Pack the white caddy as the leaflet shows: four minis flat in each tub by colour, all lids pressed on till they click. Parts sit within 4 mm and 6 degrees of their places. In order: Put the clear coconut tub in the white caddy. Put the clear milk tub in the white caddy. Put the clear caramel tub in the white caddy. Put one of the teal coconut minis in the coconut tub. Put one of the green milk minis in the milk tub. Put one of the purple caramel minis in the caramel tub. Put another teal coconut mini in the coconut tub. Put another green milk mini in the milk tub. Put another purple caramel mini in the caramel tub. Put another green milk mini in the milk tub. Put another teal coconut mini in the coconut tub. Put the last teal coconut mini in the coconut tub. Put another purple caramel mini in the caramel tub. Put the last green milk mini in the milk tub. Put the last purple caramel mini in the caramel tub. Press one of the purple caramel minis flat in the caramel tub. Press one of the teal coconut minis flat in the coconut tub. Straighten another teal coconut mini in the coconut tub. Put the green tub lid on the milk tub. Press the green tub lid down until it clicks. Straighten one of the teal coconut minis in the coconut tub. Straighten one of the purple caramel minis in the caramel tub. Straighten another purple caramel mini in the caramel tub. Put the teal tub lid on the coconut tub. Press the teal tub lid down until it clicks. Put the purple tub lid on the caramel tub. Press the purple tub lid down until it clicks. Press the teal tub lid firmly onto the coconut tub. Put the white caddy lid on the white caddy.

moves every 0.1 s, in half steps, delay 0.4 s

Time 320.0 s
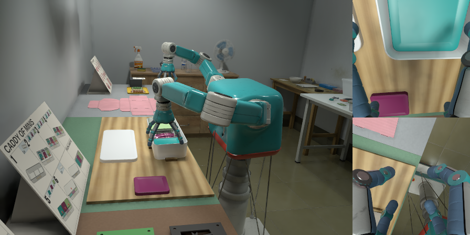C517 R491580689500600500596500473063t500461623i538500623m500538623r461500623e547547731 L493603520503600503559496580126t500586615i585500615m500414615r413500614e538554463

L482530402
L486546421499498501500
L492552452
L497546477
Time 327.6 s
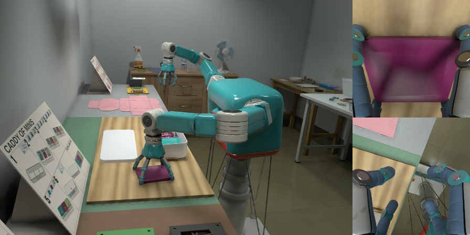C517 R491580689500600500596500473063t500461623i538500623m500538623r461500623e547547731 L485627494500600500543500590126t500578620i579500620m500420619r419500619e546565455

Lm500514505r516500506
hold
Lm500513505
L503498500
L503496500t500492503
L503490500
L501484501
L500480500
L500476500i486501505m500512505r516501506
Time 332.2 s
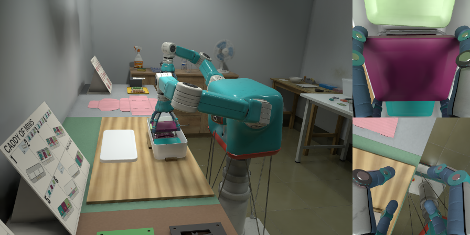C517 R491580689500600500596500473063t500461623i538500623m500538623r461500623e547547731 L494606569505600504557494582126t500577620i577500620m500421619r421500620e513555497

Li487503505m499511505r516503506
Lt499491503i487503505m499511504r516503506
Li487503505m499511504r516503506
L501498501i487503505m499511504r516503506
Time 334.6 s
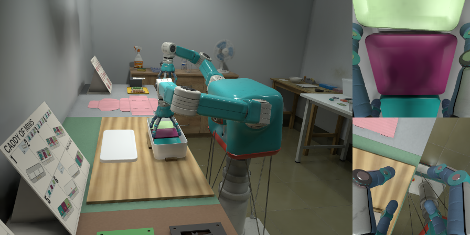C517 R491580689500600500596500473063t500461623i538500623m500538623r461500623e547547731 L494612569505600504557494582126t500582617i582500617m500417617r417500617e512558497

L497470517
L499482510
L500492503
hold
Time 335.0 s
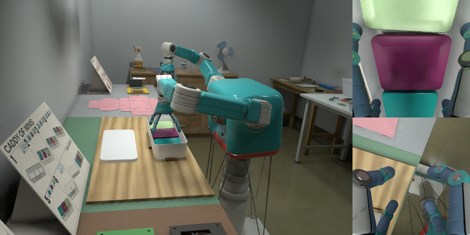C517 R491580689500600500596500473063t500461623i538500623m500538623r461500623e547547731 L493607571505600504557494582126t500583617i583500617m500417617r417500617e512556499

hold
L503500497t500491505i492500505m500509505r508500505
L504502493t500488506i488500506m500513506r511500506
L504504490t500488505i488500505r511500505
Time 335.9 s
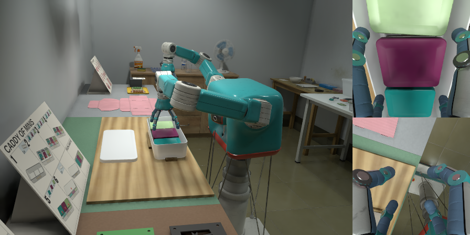C517 R491580689500600500596500473063t500461623i538500623m500538623r461500623e547547731 L493604572505600504557494582126t500572622i573500622m500427622r426500622e512554500

L503510494t500493503i482500502m500519502r519500502
L503516500t500499500i499500500m500501500r501500500
L504520501t500492500i490500501m500509501r509500501
L504520501t500502498i510500499m500490499r490500499
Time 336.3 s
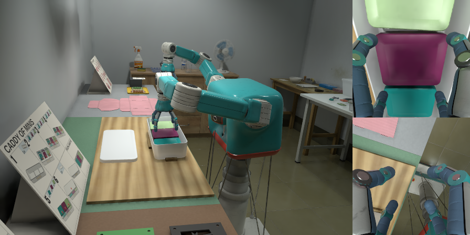C517 R491580689500600500596500473063t500461623i538500623m500538623r461500623e547547731 L494606570505600504557494582118t500567624i565500623m500435623r435500623e513555498

L501518501r493500499
L501514501t500504499
L503514500m500495498r495500498
L503518500500498500500i503500499
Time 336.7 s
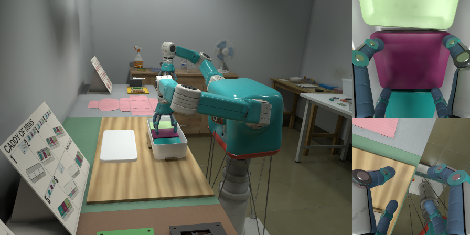C517 R491580689500600500596500473063t500461623i538500623m500538623r461500623e547547731 L494609569505600504557494582105t500562625i557500624m500443624r443500625e513557497

L503518500r495500499
Li504500499m500499500
Li504500499r495500500
L504516499500500500500
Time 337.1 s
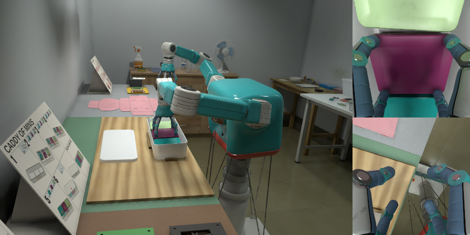C517 R491580689500600500596500473063t500461623i538500623m500538623r461500623e547547731 L494612569505600504557494582113t500564623i562500624m500437624r439500624e512558497

Lt500497500i500500499m500504500r499500500
L504508499t500492501i491500502m500511502r510500502
L503500497t500485501i479500501m500522502r522500501
L501494499t500481501i471500501m500529501r530500500
L501486496t500486500i476500500m500524501r524500500
L504470482t500510499i513500499m500489499r486500499
L506458458m500480499
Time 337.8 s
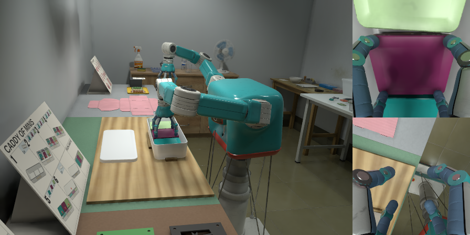C517 R491580689500600500596500473063t500461623i538500623m500538623r461500623e547547731 L494612569505600504557494582112t500562623i563500623m500436623r438500623e512558497

L508470455500502500500m500481498r479500499
L504488476
L501498496i503500499
hold
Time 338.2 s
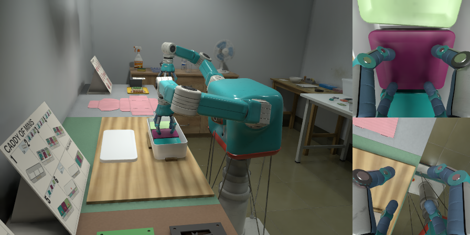C517 R491580689500600500596500473063t500461623i538500623m500538623r461500623e547547731 L494609567505600504557494582075t500547624i540500624m500459625r461500624e513557495

hold
L508500463
L514504426500502500500
L517506409
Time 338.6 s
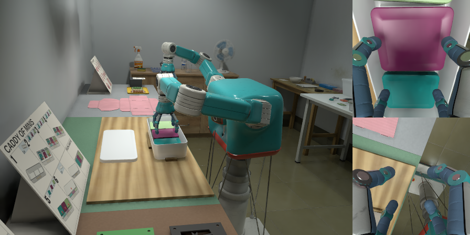C517 R491580689500600500596500473063t500461623i538500623m500538623r461500623e547547731 L495605561505600504557494582107t500561624i560500624m500440623r440500623e516555490

L517508418
L511512452
L506518486
L503522500
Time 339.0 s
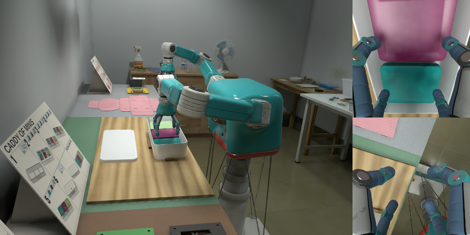C517 R491580689500600500596500473063t500461623i538500623m500538623r461500623e547547731 L496606553505600504558494581107t500561623i560500623m500440623r440500623e519556483

L501520501
L503516500
L501510501
L501506501
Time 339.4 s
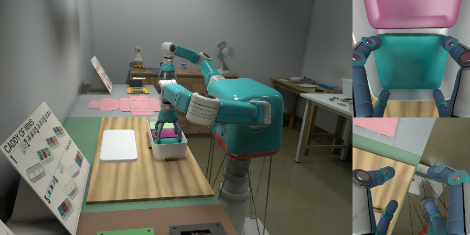C517 R491580689500600500596500473063t500461623i538500623m500538623r461500623e547547731 L498609542505600504558494581107t500561623i560500623m500440623r440500623e526558474

hold
hold
L504504501500502500500
L506504503i501500500
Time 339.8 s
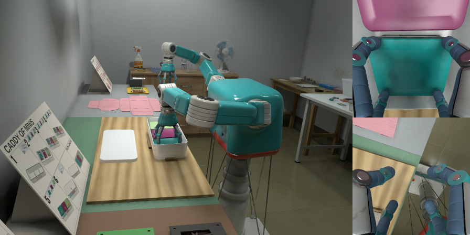C517 R491580689500600500596500473063t500461623i538500623m500538623r461500623e547547731 L498613542505600504558494581108t500561623i560500623m500439623r439500623e525560474

L507504504
L508504506
L507504507501502499500
Lm500500501
L504504501
L504504501
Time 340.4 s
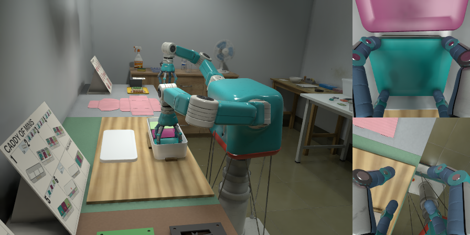C517 R491580689500600500596500473063t500461623i538500623m500538623r461500623e547547731 L498613543504600503559495581108t500561623i561500623m500439623r439500623e525560474

Lr500500501
hold
R500496497500504500500t500496500i505500500m500505500r496500500
R501490482497530500500t500494500i506500500m500506500r494500500 L503500500
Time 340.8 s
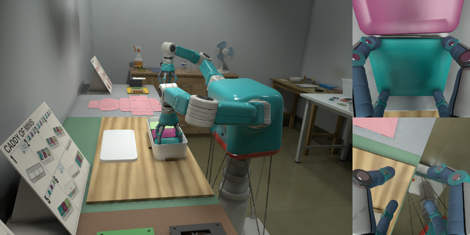C517 R491580689500600500596500473063t500461623i538500623m500538623r461500623e547547731 L499613543505600504559494580108t500561623i561500623m500439623r439500623e525560474

R501482462496558499500i506500500 L503496500m500502500
R499484442494572497500 L501488499
R499488428493580496500 L499480499
R500492418492582494500 L500478500
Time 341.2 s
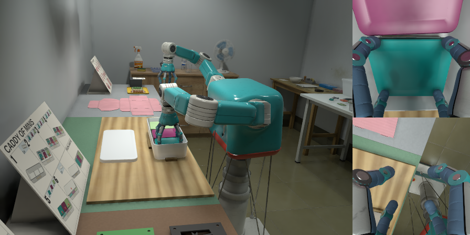C517 R491580688500600500595500469067t500460623i540500623m500540623r460500623e547547731 L499612543505600503559495580109t500561623i561500623m500438623r439500624e525560474

R500496415493582493500 L501480499m500499500r500500499
R500498424494580492500 L500478497
R500498435494580492500e465486476 L500474497
R500496443494580492500e473484479 L501472496
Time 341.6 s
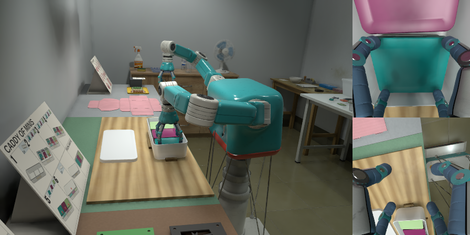C517 R491577675501600495564496423075t500456623i544500623m500544623r456500623e540546728 L499610543505600504559494580107t500561623i561500623m500440623r439500624e525559474

R500496446493582490500e475488480 L503470492
R500498446494584489500e476486479 L503470489
R500498449494582486500 L504474487
R500498446494582486500 L504478484501500501500
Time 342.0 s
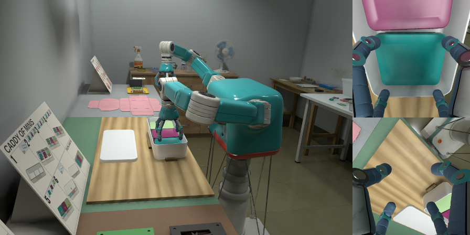C517 R490577658502600490509490401075t500456623i545500623m500544623r456500623e529543723 L499605543505600504559494580108t500561623i561500623m500439623r439500623e526557474

R500498446494584486500 L504482484506498503500
R500498446496582484500 L504486484510498501500
R500496446494582483500 L506490486513498501500e525496477
R500498443496582482500 L504492487511498503500e527496476
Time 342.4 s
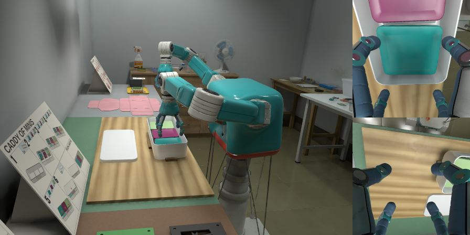C517 R490577646503599485448489415075t500456623i545500623m500544623r456500623e524540718 L499600540505600504559494580108t500561623i561500623m500439623r439500623e527554473

R501500442496580482500 L504492487511498503500e524506476
R500504438496582479500 L504494487514498503500
R500508438497582477500e480478460 L504494487514498503500
R494512435500580475500 L506494486513498501500
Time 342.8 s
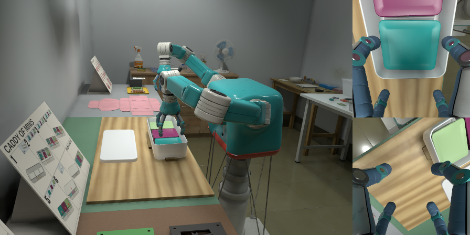C517 R489577634504598479407496463075t500456623i545500623m500544623r456500623e518537712 L500598537503599512558488581108t500561623i561500623m500439623r439500623e532553468

R490520434503576475500 L506494483513498501500
R492540441504554479500 L504498482511498503500
R496556451503528489500 L506498483511498503500
R500560469500512494500 L507496487510498501500
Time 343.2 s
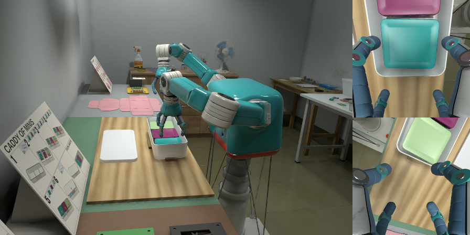C517 R489579620506597475403512523075t500456623i545500623m500544623r456500623e512533703 L500597534501598522557482580108t500561623i561500623m500439623r439500623e538555463

R504554487 L506498489
R504530499 L503498494503500500500
R503508500
hold
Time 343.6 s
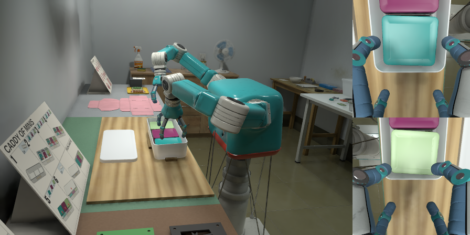C517 R487589608510596475419522554075t500456623i545500623m500544623r456500623e505532692 L501596531500595530556475579108t500561623i561500623m500439623r439500623e544557458

R501498501
hold
hold
R472492494e496496487 L472492494t500492500i491500500m500507500r509500500
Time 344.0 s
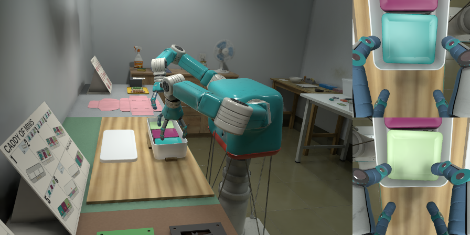C517 R487595607510596475419523555075t500456623i545500623m500544623r456500623e502535690 L502596530500595532556473578108t500561623i561500623m500439623r439500623e547557456

R439488490500500503500 L441488489499500501500t500488500i488500500m500511500r513500500
R411492487497500506500 L412486486497500506500i488500500m500511500r513500500
R395496486493500510500 L395486483493498510500t500493500i490500500m500511500r506500500
R384498483 L384490480493498507500t500496500i495500500m500504500r505500500e443498545
R377504479499498504500e466528432 L378500477t500497500i496500500m500504500r504500500
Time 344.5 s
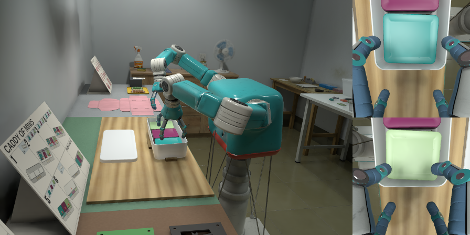C517 R485595607510596475419523555075t500456623i545500623m500544623r456500623e502535689 L499596529500595532556474578106t500560623i560500623m500440623r440500623e545557457

R380520479 L383520476t500504500i495500500m500504500r506500500
R393536480 L397538479t500493499i480500497m500520497r520500497
R421554486 L424556483499498504500t500497500i499500500m500502500r501500500
R448566490 L449568489m500498500
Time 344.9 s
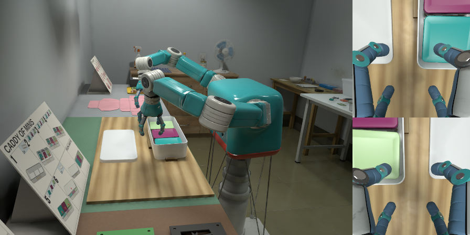C517 R462594604506596472418521554075t500456623i545500623m500544623r456500623e496540682 L477593526495596529557478579082t500548624i547500623m500452623r452500623e534558465

R473564496 L476566493499500501500r491500501
R489554500 L490554499
R497530500 L497532500
R500508500
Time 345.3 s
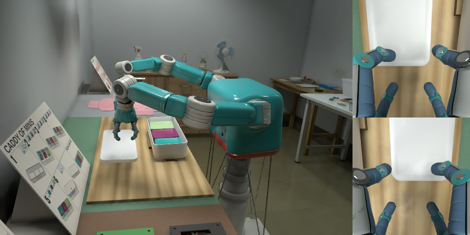C517 R439603600506596472418521553075t500456623i545500623m500544623r456500623e489550665 L454601522495596529557479580067t500544623i536500622m500464622r465500622e522563477

hold
hold
R506508494 L501508501
R510522487e500504494 L501522501
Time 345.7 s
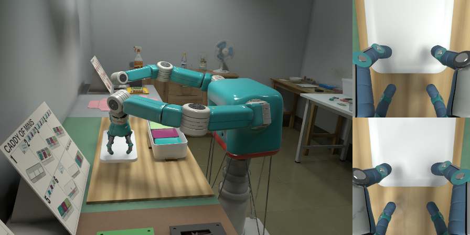C517 R435614599506596472418520553075t500456623i545500623m500544623r456500623e487557663 L450613521495596528557480580075t500545623i544500623m500456623r456500623e520569478

R507538490 L503534500
R503544497 L503538500
R503536500 L503530503
R503518497 L501516504
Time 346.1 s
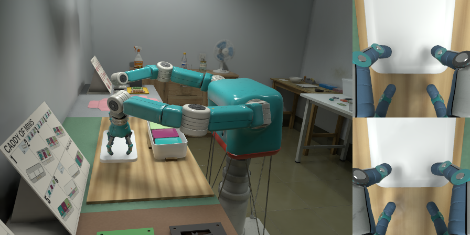C517 R435615599505596472418520553075t500456623i545500623m500544623r456500623e487558662 L450614521494596528557480580075t500545623i544500623m500456623r456500623e520569478

R504504490 L500504508
R504500487 L497500514
R503498492
R503494494 L500492506
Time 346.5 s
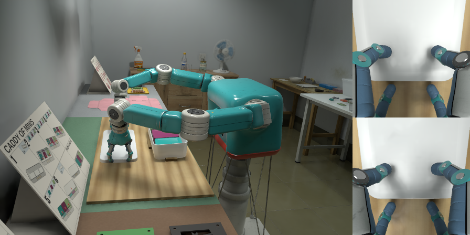C517 R436624597505596472418520553075t500456623i545500623m500544623r456500623e486561662 L450622521494596528557480580075t500545623i544500623m500456623r456500623e520573478

R504472496 L501472504
R504446496 L501446504
R506430497497500500500r502500501 L503430506
R504426499e506464497 L504428504r502500501
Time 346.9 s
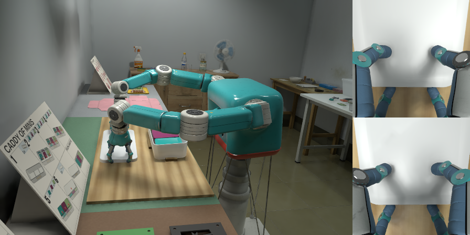C517 R436625596505596472418520553076t500456623i545500623m500545623r454500623e486562660 L449623523494596528557480580076t500545623i544500623m500455623r455500623e520574479

R510428499e510458501 L510428504
R523430500r503500500 L520430506
R547442507m500498500 L544440513m500501500
R568456511 L565454517r503500500
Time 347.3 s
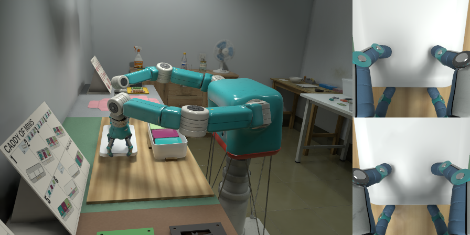C517 R436616596505596472418520553076t500456623i545500623m500546623r454500623e487558661 L450614523494596528557480580076t500545623i544500623m500455623r454500623e520569479

R586472513r503500500 L582472520503500500500
R593486514r504500500 L592488521
R596494517e525470559 L595496524
R598496516r504500499e525470548 L595498524m500502500r504500499
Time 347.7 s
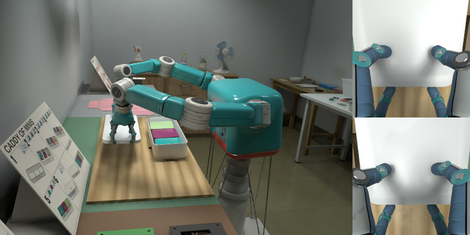C517 R441603597505596471418520553076t500456623i545500623m500546623r454500624e489549665 L454601524494596528557480580076t500545624i544500623m500455623r454500624e522563477

R595496513503500494500m500497500e521476535 L591504520506502494500
R586496510506500489500e514484520 L585508517508502489500
R575498507r504500500e514486517 L575508516
R568502508501500496500 L566504516r504500500e533492479
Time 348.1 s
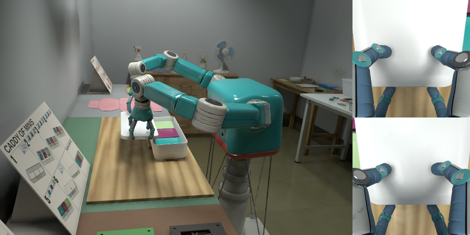C517 R460600600505596472418520553076t500456623i545500623m500546623r454500624e494542678 L473599527494596528557480580076t500545624i544500623m500455623r454500624e532561466

R562502508r505500500 L561502516503500500500
R552502507 L551502514m500503500r505500500
R531500503 L531502511
Rm500496501 L513498507
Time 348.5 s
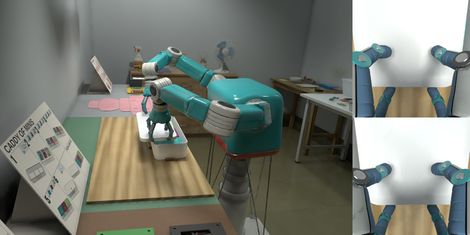C517 R478601603509596475419522554076t500456623i545500623m500546623r454500623e498538685 L491601530499595531556475579077t500545624i544500623m500454623r454500623e540561460

hold
Rm500496500 Lr505500500
Rr506500500 Lm500504499
R506500497 L501500504
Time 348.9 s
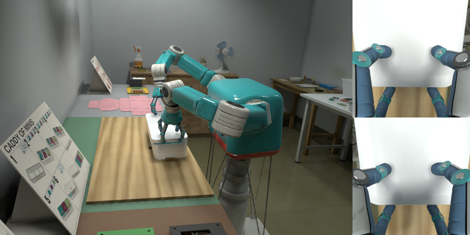C517 R488602605510596475419522554076t500456623i545500623m500546623r454500623e501536688 L501602532499595532556474579077t500545624i544500623m500454623r454500623e545559457

R506504497m500496500 L501504504
R503504497 L503506506r506500500
R503504497 L503504506
R504504496 L501504504m500504500
